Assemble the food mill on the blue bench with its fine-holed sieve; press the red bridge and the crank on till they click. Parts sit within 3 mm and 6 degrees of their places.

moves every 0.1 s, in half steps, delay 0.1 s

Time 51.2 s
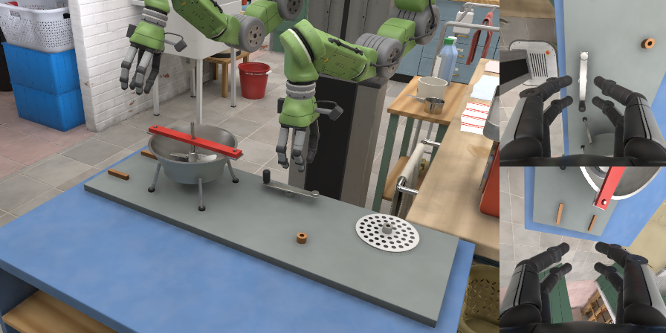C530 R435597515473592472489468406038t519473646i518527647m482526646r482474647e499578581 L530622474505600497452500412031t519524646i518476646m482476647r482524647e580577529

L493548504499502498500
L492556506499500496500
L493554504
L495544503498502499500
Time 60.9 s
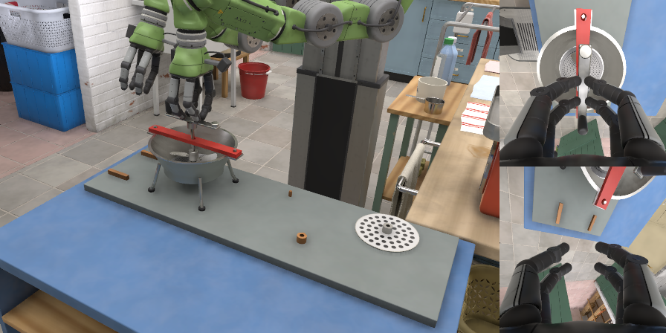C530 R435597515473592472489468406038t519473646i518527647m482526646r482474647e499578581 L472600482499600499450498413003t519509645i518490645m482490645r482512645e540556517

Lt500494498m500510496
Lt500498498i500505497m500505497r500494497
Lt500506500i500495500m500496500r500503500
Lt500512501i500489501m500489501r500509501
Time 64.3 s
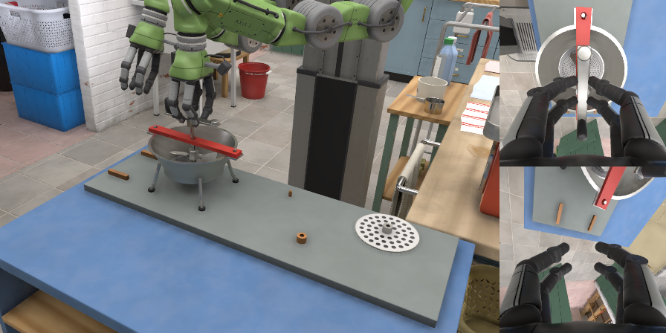C530 R435597515473592472489468406038t519473646i518527647m482526646r482474647e499578581 L472601482499600499450498413013t518514646i518486646m482486646r482514646e540557517

L508498500503500505500
L511500499503500509500
L511504497504500507500
L509502497503500505500
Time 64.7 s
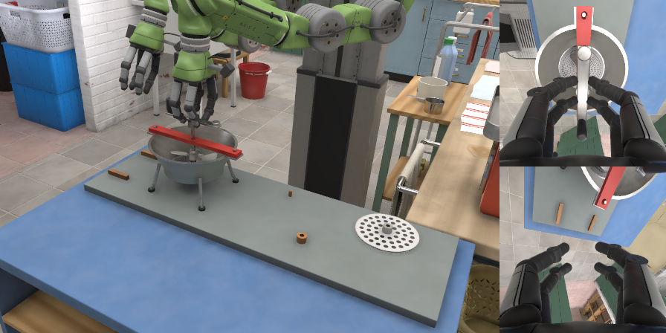C530 R435597515473592472489468406038t519473646i518527647m482526646r482474647e499578581 L473602482495600500450498413013t518514646i518486646m482486646r482514646e542559517

L506504500
hold
hold
hold
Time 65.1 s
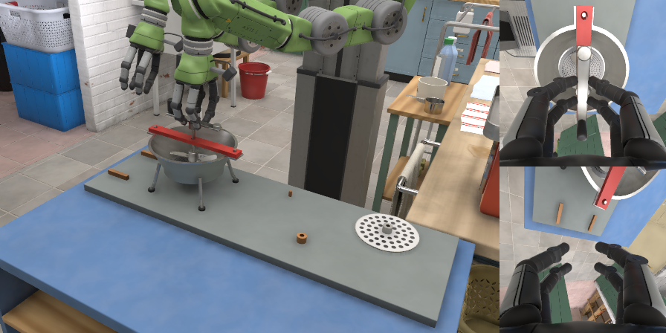C530 R435597515473592472489468406038t519473646i518527647m482526646r482474647e499578581 L473603482494600501450498413013t518514646i518486646m482486646r482514646e543561517

Lt500490496i500513495m500515494r500485494
Lt500497498i500505498m500505498r500495498
Lt500501500i500499500m500499500r500501500
Lt500501500i500499500m500499500r500501500
Lt500502500i500498500m500499500r500501500
L504500501t500502500i500498500m500498500r500502500
Lt500505500i500495500m500494500r500507500
Lt500506500i500494500m500493500r500507500
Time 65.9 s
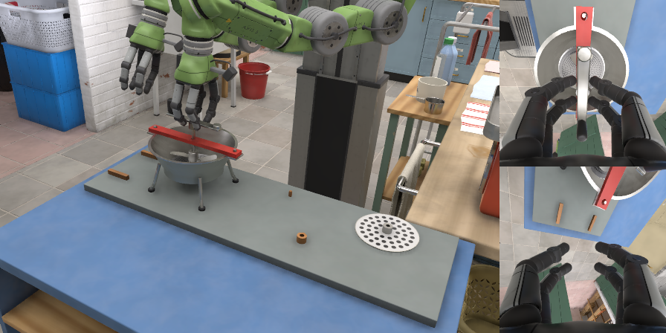C530 R435597515473592472489468406038t519473646i518527647m482526646r482474647e499578581 L474603482494600501450498413019t518518646i518482646m482483647r482517647e543560517

Lt500505500i500495500
hold
L504496501i500498500
L506482500
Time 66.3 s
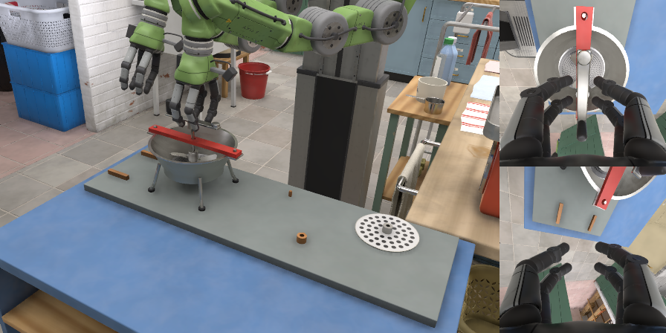C530 R435597515473592472489468406038t519473646i518527647m482526646r482474647e499578581 L474603482494600501450498413030t518523646i518477646m482476647r482523647e543561517

L511466497499498502500
L531460495496494505500
L553464489493490508500
L577472482490484514500
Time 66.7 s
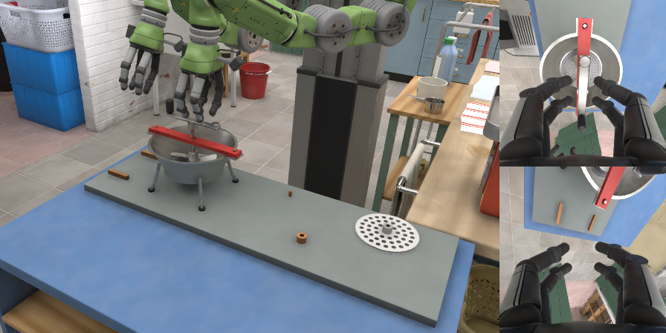C530 R435597515473592472489468406038t519473646i518527647m482526646r482474647e499578581 L477596481491600499453495412032t518524646i518476646m482476647r482524647e545559517

L591482477487480515500
L597492477485476514500
L597498477485476516500
L595506477485478514500
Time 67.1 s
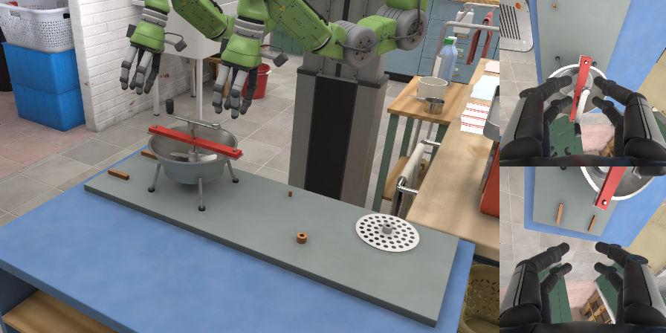C530 R435597515473592472489468406038t519473646i518527647m482526646r482474647e499578581 L496593475480597487469481407032t518524646i518476646m482476647r482524647e561569521

L589512477488480511500
L575514479491484510500
L563516484492488506500
L547514489495492503500
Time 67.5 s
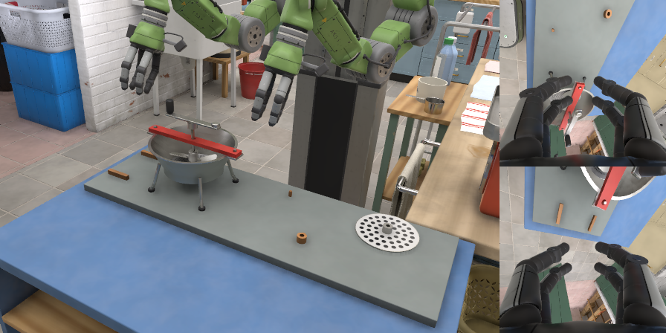C530 R435597515473592472489468406038t519473646i518527647m482526646r482474647e498578581 L513595470473593475483470406032t518524646i518476646m482476647r482524647e576579527

L531508495497496503500
L516504496
L509502498
hold
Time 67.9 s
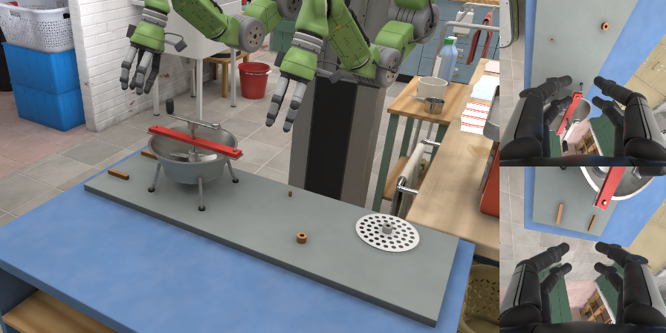C530 R435597515473592472489468406038t519473646i518527647m482526646r482474647e498578581 L519597468471592473486468406032t518524646i518476646m482476647r482524647e581583530

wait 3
L501498502
L499498504
hold
hold
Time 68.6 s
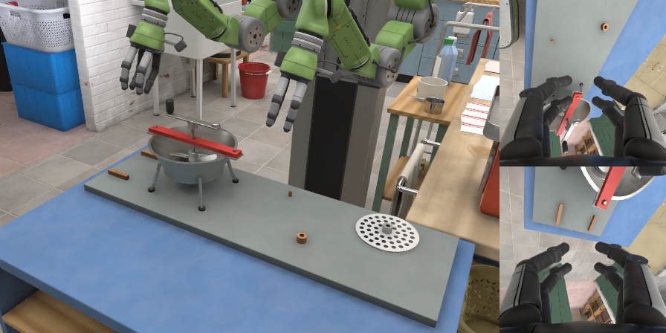C530 R435597515473592472489468406038t519473646i518527647m482526646r482474647e498578581 L519596468472592473486468406032t518524646i518476646m482476647r482524647e581583530

L502500501
hold
hold
hold
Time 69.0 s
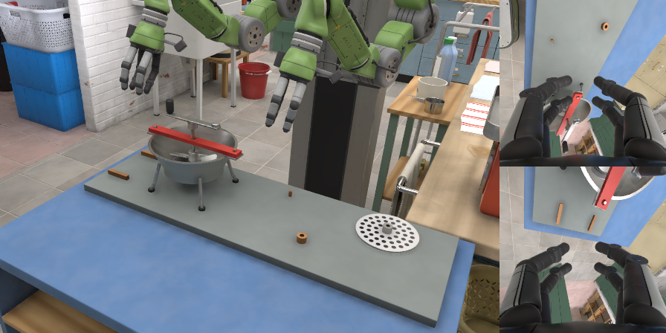C530 R435597515473592472489468406038t519473646i518527647m482526646r482474647e498578581 L518597468472592473486468406032t518524646i518476646m482476647r482524647e581583530

hold
hold
hold
hold
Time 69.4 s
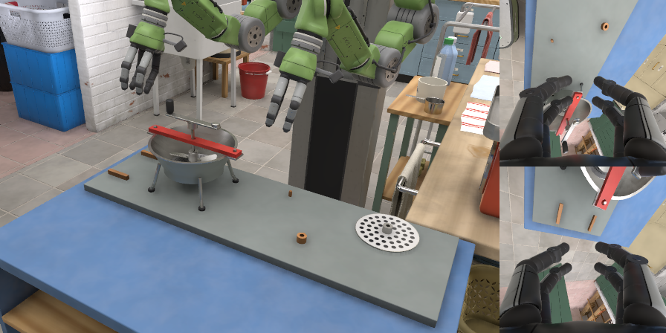C530 R435597515473592472489468406038t519473646i518527647m482526646r482474647e498578581 L518597468472592473486468406032t518524646i518476646m482476647r482524647e581583530

done
